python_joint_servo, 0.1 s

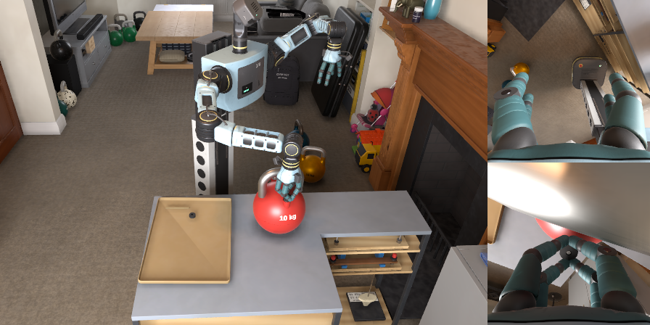R joints 77 55 -81 80 -97 87 134, 538 -342 202, 0 0 -100, 33 95 0, 0, tips 19 -5 130, 19 6 130, -19 4 130, -19 -2 129. L joints 150 67 -123 120 119 -100 139, 367 272 426, 0 0 -100, 0 -100 0, 112, tips 19 66 131, 19 -66 131, -19 -66 131, -19 66 131. Torso joints 691. Base. Camera 1112 -1416 1158, -49 67 -56, 80 60 2
right.servo_j([1.342, 0.955, -1.409, 1.400, -1.699, 1.523, 2.340])
right.gripper.move(0.000)
right.move_thumb(0.019, -0.005, 0.130)
right.move_index(0.019, 0.006, 0.130)
right.move_middle(-0.019, 0.004, 0.130)
right.move_ring(-0.019, -0.002, 0.129)
left.servo_j([2.610, 1.173, -2.149, 2.093, 2.083, -1.741, 2.422])
left.gripper.move(0.112)
left.move_thumb(0.019, 0.066, 0.131)
left.move_index(0.019, -0.066, 0.131)
left.move_middle(-0.019, -0.066, 0.131)
left.move_ring(-0.019, 0.066, 0.131)
torso.move(0.691)
base.move(0.000, 0.000, 0.000)

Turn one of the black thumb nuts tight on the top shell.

right.servo_j([1.327, 0.964, -1.395, 1.411, -1.706, 1.517, 2.857])
right.move_thumb(0.019, 0.005, 0.125)
right.move_index(0.019, -0.007, 0.123)
right.move_middle(-0.019, -0.008, 0.123)
right.move_ring(-0.019, 0.008, 0.123)
left.servo_j([2.608, 1.179, -2.152, 2.101, 2.077, -1.736, 2.424])
torso.move(0.694)
base.move(0.000, 0.000, -0.001)
